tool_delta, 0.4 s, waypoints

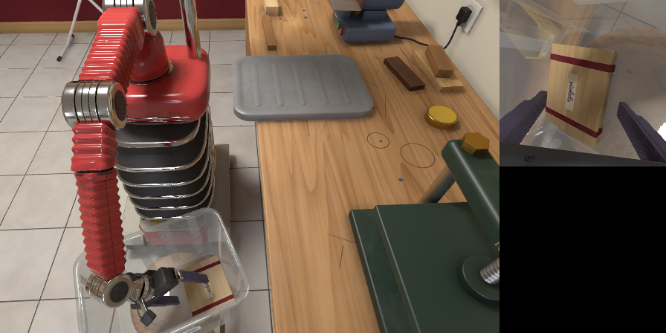R -172 959 308, 52 82 24, -75 57 -34, 110. Camera 1470, 0 78 63, 100 -1 0

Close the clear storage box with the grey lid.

R500410392499497494500
